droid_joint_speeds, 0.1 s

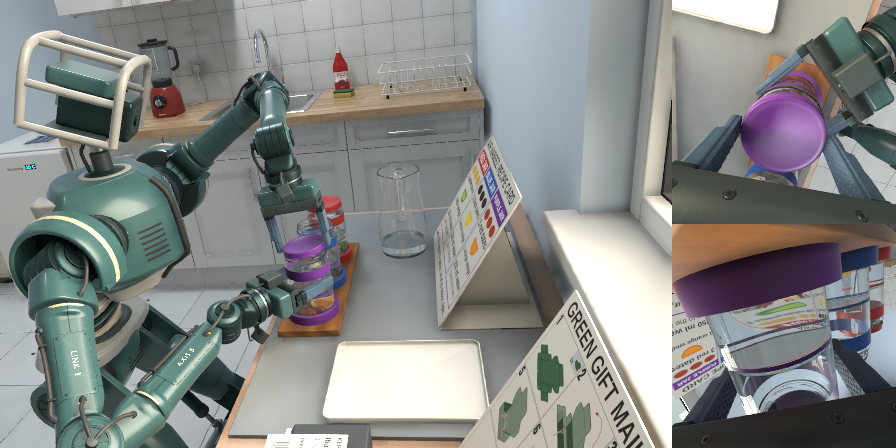R joints 33 49 -62 132 -17 -21 -113, 416 -12 110, 62 78 0, -78 62 0, 88. L joints 125 11 -105 95 -62 79 -12, 412 -16 186, 11 0 -99, -99 -1 -11, 86. Torso joints 264. Base. Camera 670 -970 637, -18 90 -39, 98 14 -12

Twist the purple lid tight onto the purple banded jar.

[0.00, 0.00, 0.00, 0.00, 0.00, 0.00, 0.00, 0.29, -0.17, -0.01, 0.04, -0.24, 0.23, 0.17, -0.22, 0.31, 0.000, 0.000, 0.000, 0.00]
